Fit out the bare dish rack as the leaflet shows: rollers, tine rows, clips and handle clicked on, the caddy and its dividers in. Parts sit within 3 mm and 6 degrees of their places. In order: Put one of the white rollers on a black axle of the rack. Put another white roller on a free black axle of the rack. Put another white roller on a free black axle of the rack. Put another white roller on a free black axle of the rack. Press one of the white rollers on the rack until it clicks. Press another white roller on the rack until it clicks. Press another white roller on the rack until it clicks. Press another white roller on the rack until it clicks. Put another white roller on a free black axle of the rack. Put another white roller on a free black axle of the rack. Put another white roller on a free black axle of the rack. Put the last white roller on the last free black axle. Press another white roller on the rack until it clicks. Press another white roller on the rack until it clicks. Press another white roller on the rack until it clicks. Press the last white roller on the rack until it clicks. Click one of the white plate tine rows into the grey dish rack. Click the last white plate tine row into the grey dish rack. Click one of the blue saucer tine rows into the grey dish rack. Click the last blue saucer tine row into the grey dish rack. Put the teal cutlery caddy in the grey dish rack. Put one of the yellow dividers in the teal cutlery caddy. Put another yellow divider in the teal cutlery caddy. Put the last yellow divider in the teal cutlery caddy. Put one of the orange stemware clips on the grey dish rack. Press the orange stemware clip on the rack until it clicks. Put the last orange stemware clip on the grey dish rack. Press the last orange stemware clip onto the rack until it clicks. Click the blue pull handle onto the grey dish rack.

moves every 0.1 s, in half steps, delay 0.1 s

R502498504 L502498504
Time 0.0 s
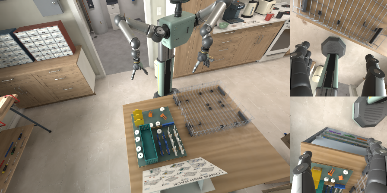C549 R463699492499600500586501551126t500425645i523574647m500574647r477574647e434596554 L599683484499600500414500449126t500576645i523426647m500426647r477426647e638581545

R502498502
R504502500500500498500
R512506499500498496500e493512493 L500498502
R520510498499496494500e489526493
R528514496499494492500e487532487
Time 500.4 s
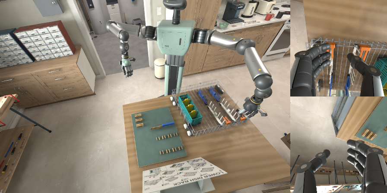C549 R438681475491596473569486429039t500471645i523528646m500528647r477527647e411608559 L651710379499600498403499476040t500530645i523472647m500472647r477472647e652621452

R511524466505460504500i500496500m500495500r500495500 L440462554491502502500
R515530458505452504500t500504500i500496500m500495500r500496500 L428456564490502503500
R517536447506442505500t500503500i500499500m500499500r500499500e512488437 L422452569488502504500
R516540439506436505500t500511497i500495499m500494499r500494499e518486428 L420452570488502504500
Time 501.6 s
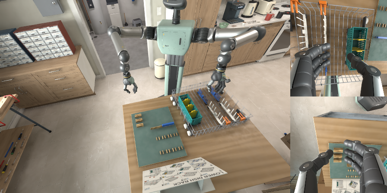C549 R449705441506599489590500543025t500478645i523521647m500521646r477520646e425608517 L602682419492596473403487482040t500530645i523472647m500472647r477472647e672610473

R515532451504446505500 L471484525
R518534448506444505500e555528424
R520538441508438507500e569538416
R521540438506434508500e579544416
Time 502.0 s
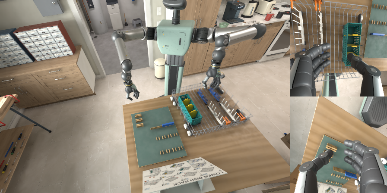C549 R453713429506600497564499577025t500478645i523521647m500521646r477520646e438613501 L599680422491596472403486482040t500530645i523472647m500472647r477472647e671608473

R519536442505440506500e581546425 L501498502
R516534452506446505500e581548435
R512526463504456505500
R509518473502466503500
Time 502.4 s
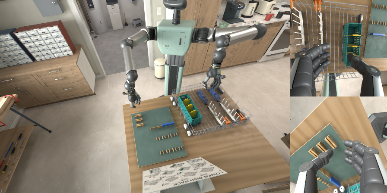C549 R457721418502600503529497596025t500478645i523521647m500521646r477520646e454621487 L599680422491596473403486482040t500530645i523472647m500472647r477472647e671608473

R505508486500482503500
hold
hold
hold
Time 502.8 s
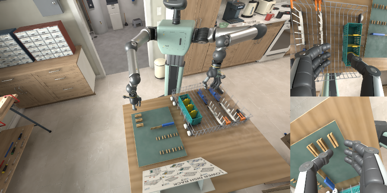C549 R458722415500600503521497598025t500478645i523521647m500521646r477520646e458623485 L599680422491596472403486482040t500530645i523472647m500472647r477472647e671608473

hold
hold
hold
R498498504 L498498501
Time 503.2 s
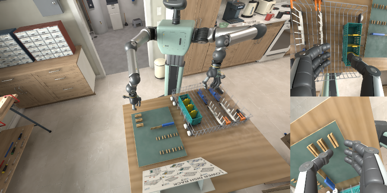C549 R458722415500600503521497598025t500478645i523521647m500521646r477520646e458623485 L599680422491596473403486482040t500530645i523472647m500472647r477472647e671608473

R496498505
L497498502
hold
hold
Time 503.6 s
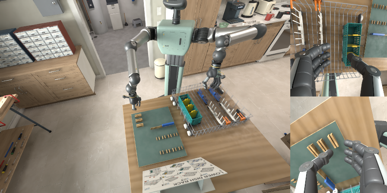C549 R457722416500600503521497598025t500478645i523521647m500521646r477520646e458623485 L599680421491596473403486482040t500530645i523472647m500472647r477472647e671608473

B500500504
B501500515
B503501531
B505501546
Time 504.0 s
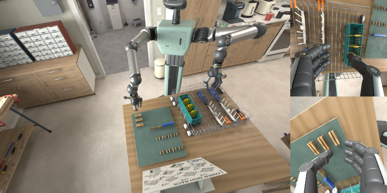C549 R464722411501600503516497599025t500478645i523521647m500521646r477520646e461623480 L605680423493596472404486478040t500530645i523472647m500472647r477472647e675608478

B506502558
B506502566
B506502568
B506502565
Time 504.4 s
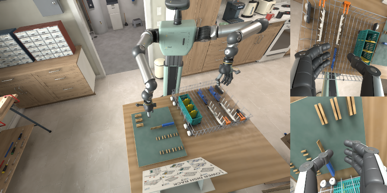C549 R494722393500600503498497600025t500478645i523521647m500521646r477520646e478623461 L631680432498596471409486460040t500530645i523472647m500472647r477472647e688608499

B506502560
B504501549
B503501536
R495500504 B502500520
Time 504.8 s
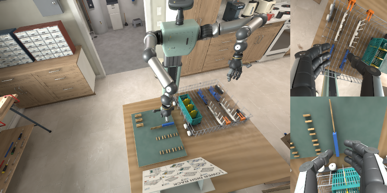C549 R521722384499600503482497598025t500478645i523521647m500521646r477520646e495623448 L650680443502596471417486447040t500530645i523472647m500472647r477472647e696608517

hold
hold
hold
hold
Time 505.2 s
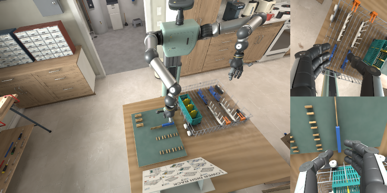C549 R522722383499600503481497598025t500478645i523521647m500521646r477520646e495623447 L650680443502596471417486446040t500530645i523472647m500472647r477472647e697608519

hold
R498518501
R496536499e515544494
R494546500
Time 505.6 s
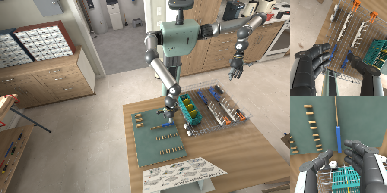C549 R522726383499600503481497598025t500478645i523521647m500521646r477520646e497627447 L651680444502596471417486446040t500530645i523472647m500472647r477472647e697608519

R492544500
R496526501
R499506502
hold
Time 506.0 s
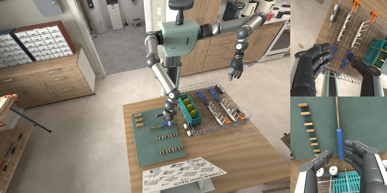C549 R521732382499600503481497598025t500478645i523521647m500521646r477520646e498632447 L650680443502596471417486446040t500530645i523472647m500472647r477472647e697608519

hold
R499520511
R500544515e506542498
R499550511 L496498501
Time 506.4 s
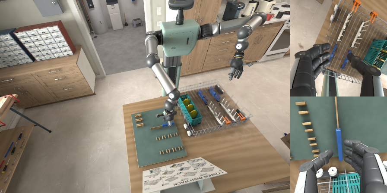C549 R522735383499600503481497598025t500478645i523521647m500521646r477520646e498632447 L650680444502596471417486446040t500530645i523472647m500472647r477472647e697608519

R497540505
R499522504
hold
hold
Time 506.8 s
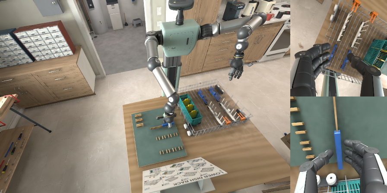C549 R522743384499600503481497598025t500478645i523521647m500521646r477520646e499640447 L650680443502596471417486446040t500530645i523472647m500472647r477472647e697608519

hold
R497496503t500501501i500498500m500500501r500499501
Rt500504501i500495500m500496501r500496501
R497498503t500505500i500495500m500496500
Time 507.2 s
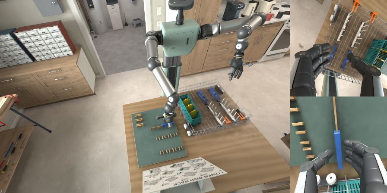C549 R522742384499600503481497598024t500479645i523519647m500520647r477519647e499639447 L650680443502596471417486446040t500530645i523472647m500472647r477472647e697608519

R497500505t500506500i500495500m500494500r500494500
Rt500506500i500495500m500494500r500494500
Rt500506500i500495500m500495500r500494500
Rt500505500i500495500m500494500r500495500
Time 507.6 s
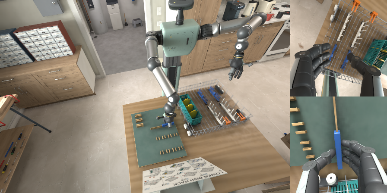C549 R522742384499600503481497598011t500485645i523514647m500514647r477513647e499639447 L650680443502596471417486446040t500530645i523472647m500472647r477472647e697608519

Rt500506497i500497498m500497498r500496498
Rt500516492i500492496m500492496r500491495
R497496503t500523488i500489495m500489495r500487494
R497482503t500521489r500488495
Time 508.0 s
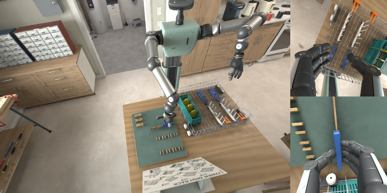C549 R522742384499600503481497598007t500487644i523512646m500512646r477512647e499639447 L650680443502596471417486446040t500530645i523472647m500472647r477472647e697608519

R499462502t500524487i500488495m500488495r500486494
R499438504t500524486i500487494m500487494
R499418504r500485493
R497404505t500524486i500486494
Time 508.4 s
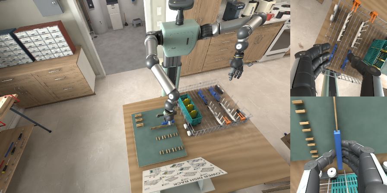C549 R522730383499600503481497598007t500488644i523512646m500512646r477512646e495631447 L650680443502596471417486446040t500530645i523472647m500472647r477472647e697608519

R497402505t500525485m500486494r500484493
R497414505t500526485i500485494m500485494
R497432505
R497462505
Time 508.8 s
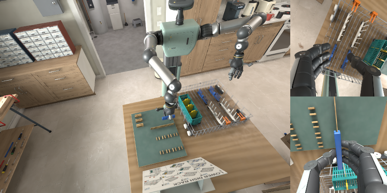C549 R522712384499600503481497598007t500488644i523512646m500512646r477512646e493620448 L650680444502596471417486446040t500530645i523472647m500472647r477472647e697608519

R499488502i500484493
hold
hold
R515498527502500499500
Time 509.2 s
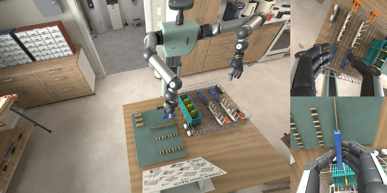C549 R522711383499600503481497598007t500488644i523512646m500512646r477512646e493619448 L650680443502596471417486446040t500530645i523472647m500472647r477472647e697608519

R535498553
R551498573501498498500e473476507
R561498587e479474508
R569500595501498498500
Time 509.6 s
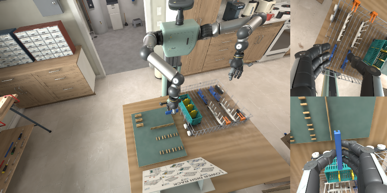C549 R533711398500600504480496598007t500488644i523512646m500512646r477512646e487615450 L650680444502596471417486446040t500530645i523472647m500472647r477472647e697608519

R573500596503498497500
R571500595e508494500
R571500595503500497500e519482501
R573498596503498497500e525488500
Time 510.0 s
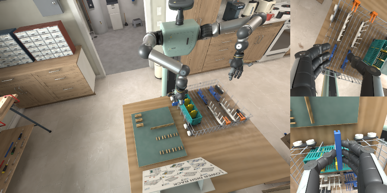C549 R549711418502600505480495598007t500488644i523512646m500512646r477512646e488612450 L650680443502596471417486446040t500530645i523472647m500472647r477472647e697608518

R572498599503498497500e528500497
R569498597503498497500
R571498595503498497500
R570500593503498497500
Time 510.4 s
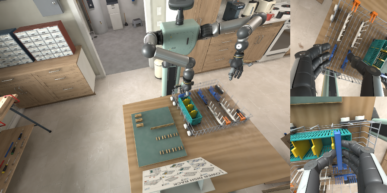C549 R565711439503600507478494597007t500488644i523512646m500512646r477512646e495613449 L650680444502596471417486446040t500530645i523472647m500472647r477472647e697608518

R571500597503498497500
R571500595
R571498595501498498500
R571498595503498497500e570506506
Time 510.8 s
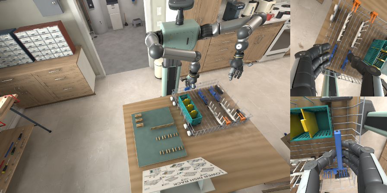C549 R581711459505600509477493597007t500488644i523512646m500512646r477512646e508615449 L650680443502596471417486446040t500530645i523472647m500472647r477472647e697608518

R570500593503498497500
R567502590
R559510582501498498500
R537528552
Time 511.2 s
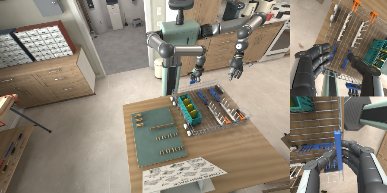C549 R597712479506599511475491596007t500488644i523512646m500512646r477512646e524618452 L650680444502596471417486446040t500530645i523472647m500472647r477472647e696608518

R514544521501500498500
R499534504
R496510501
hold
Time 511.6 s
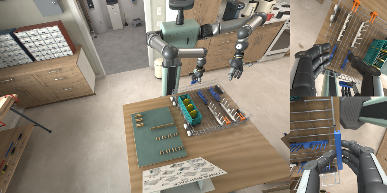C549 R599718481507599511475491596007t500488644i523512646m500512646r477512646e527622452 L650680443502596471417486446040t500530645i523472647m500472647r477472647e696608518

hold
R498508501498500499500
R497516495497502497500
R490516494
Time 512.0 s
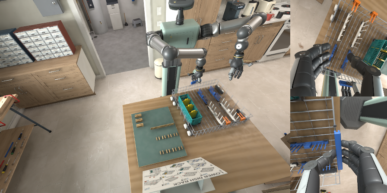C549 R599720481508599510476492597007t500488644i523512646m500512646r477512646e527623452 L650680444502596471417486446040t500530645i523472647m500472647r477472647e696608518

R489510499499500502500t500525486
R494508502498500509500
R501508502497500513500
R503508503497500513500
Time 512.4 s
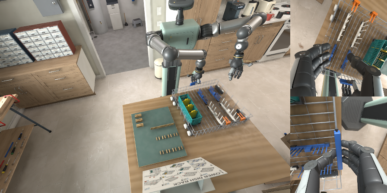C549 R598723480502600509476492597007t500488644i523512646m500512646r477512646e530624453 L650680443502596471417486446040t500530645i523472647m500472647r477472647e696608518

R501510504496500509500
R499512502
R498514501
R499508502500500500500
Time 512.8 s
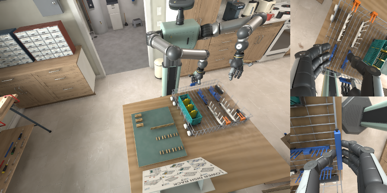C549 R598726480498600508477492597007t500488644i523512646m500512646r477512646e534625455 L650680443502596471417486446040t500530645i523472647m500472647r477472647e696608518

hold
hold
hold
R498506501
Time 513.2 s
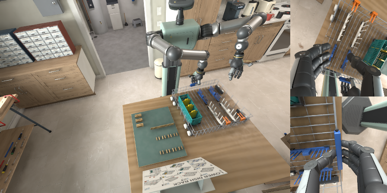C549 R598726480498600508477492597007t500488644i523512646m500512646r477512646e535625455 L650680443502596471417486446040t500530645i523472647m500472647r477472647e696608518

R498514501
R499518502
R499524502
R498524501t500527484i500485494
